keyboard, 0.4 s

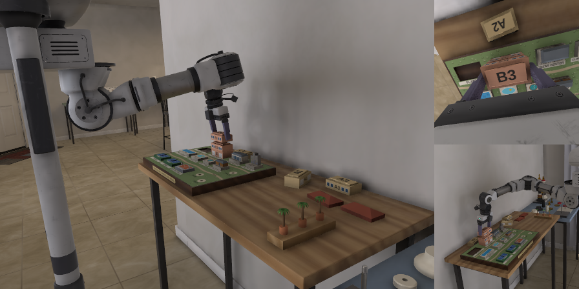R 4 243 1281, 14 99 9, 51 0 -86, 89. Base. Camera 1178, -1 21 98, 100 5 0

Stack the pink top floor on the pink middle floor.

> f10 x9
